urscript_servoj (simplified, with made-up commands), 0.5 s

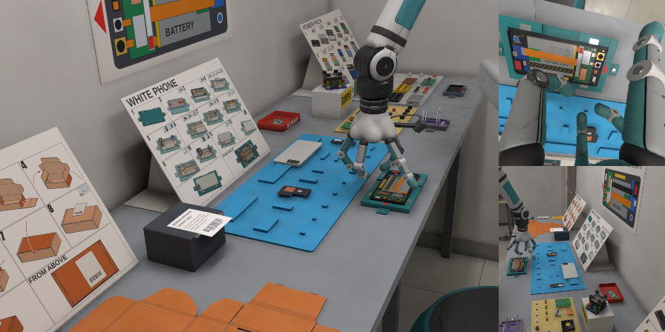R joints -29 29 121 0 31 1, 448 216 63, 0 0 -100, 89 46 0, 41, tips 0 -29 132, 110 -35 132, 17 23 132, -17 23 132, -112 -36 130. Torso joints 705. Base. Camera 519 1361 576, 16 -90 -39, -99 -15 -6
servoj([-0.5048, 0.4986, 2.1077, 0.0008, 0.5361, 0.0246])
rq_move(188)
set_thumb([0.000, -0.029, 0.132])
set_index([0.110, -0.035, 0.132])
set_middle([0.017, 0.023, 0.132])
set_ring([-0.017, 0.023, 0.132])
set_little([-0.112, -0.036, 0.130])
set_torso([0.705])
set_base([0.000, 0.000, 0.0000])

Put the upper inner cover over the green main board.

servoj([-0.4541, 0.5766, 1.9623, 0.0035, 0.6010, 0.7034])
set_thumb([0.000, -0.028, 0.133])
set_index([0.114, -0.036, 0.128])
set_middle([0.017, 0.023, 0.133])
set_ring([-0.017, 0.023, 0.133])
set_little([-0.113, -0.036, 0.129])
